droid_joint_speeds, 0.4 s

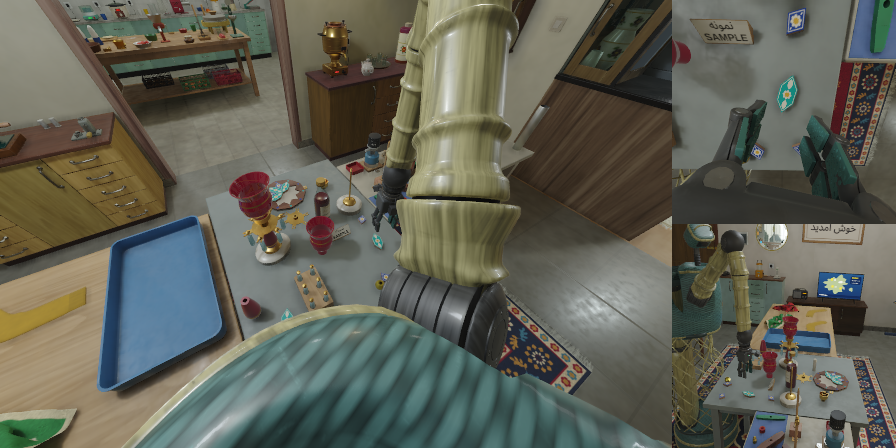R joints 150 34 -44 130 3 -5 -23, 348 -605 158, 0 0 -100, -55 -83 0, 55. Torso joints 831. Base. Head -48 49. Camera 102 -58 817, 44 -48 -76, -74 -67 0

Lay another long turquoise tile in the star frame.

[-0.42, 0.29, 0.27, -0.17, -0.02, 0.26, 0.00, 0.51, 0.000, 0.000, 0.000, 0.000, 0.00, 0.00]
